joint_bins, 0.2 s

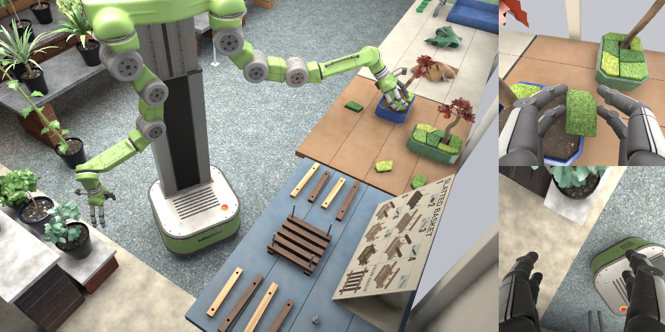R joints 81 -28 27 79 152 93 -78, 120 -438 544, 0 0 -100, -86 51 0, 126, tips 18 -74 147, 18 74 147, -18 74 147, -18 -74 147. L joints 68 38 28 42 44 -78 83, 432 852 934, 56 48 -68, 65 -76 0, 43, tips 18 29 147, 18 -29 147, -18 -31 147, -18 31 147. Torso joints 625. Base. Camera 1221 -319 1854, -59 33 -73, 46 89 2

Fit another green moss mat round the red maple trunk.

128 129 128 127 128 128 128 255 128 128 128 128 128 128 128 128 128 128 128 128 132 146 116 113 136 132 112 86 128 128 128 128 128 128 128 128 128 128 128 128 128 128 128 128
